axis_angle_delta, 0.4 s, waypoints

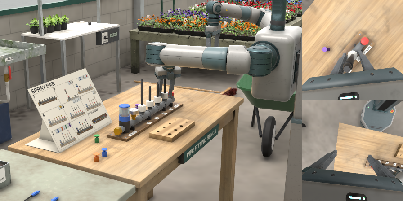R 473 -381 269, 0 0 -100, 0 100 0, 128. L 635 -101 89, 21 -21 -96, -70 -71 0, 50. Base. Camera -355 2110 842, 41 -86 -31, -90 -44 0

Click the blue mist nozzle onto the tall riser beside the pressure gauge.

right position: -0.1 0.1 0.1; rotation: -0.57 -0.80 0.16 0.1
left position: 0.0 0.0 2.0; rotation: 0.25 0.19 -0.95 0.4
base: 0.0 0.0 0.0
